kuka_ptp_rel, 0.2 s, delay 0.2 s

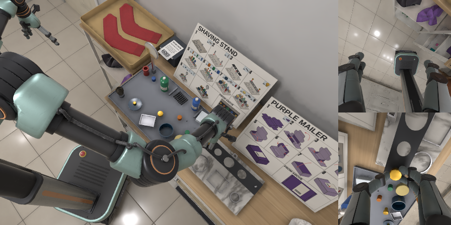R joints -16 58 65 67 -62 161, 294 -647 102, 0 0 -100, -100 8 0, 17, tips 0 -17 145, 12 17 146, -12 16 146. L joints 14 -1 92 -1 -106 90, 491 230 189, 0 0 -100, 0 -100 0, 126, tips 0 75 145, 12 -74 147, -12 -74 147. Torso joints 918. Base. Camera -39 -587 1032, 39 14 -91, 33 -95 0

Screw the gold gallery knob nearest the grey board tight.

R: PTP_REL {A1 0.09, A2 -0.05, A3 -0.08, A4 -0.05, A5 -0.05, A6 -0.05}
R: GRIP(23.8)
R: SET_thumb({thumb_x 0.0, thumb_y -3.4, thumb_z 0.2})
R: SET_index({index_x 0.0, index_y 3.0, index_z 0.2})
R: SET_middle({middle_x 0.0, middle_y 3.1, middle_z 0.2})
L: PTP_REL {A1 0.04, A2 -0.02, A3 -0.06, A4 -0.02, A5 0.01, A6 0.00}
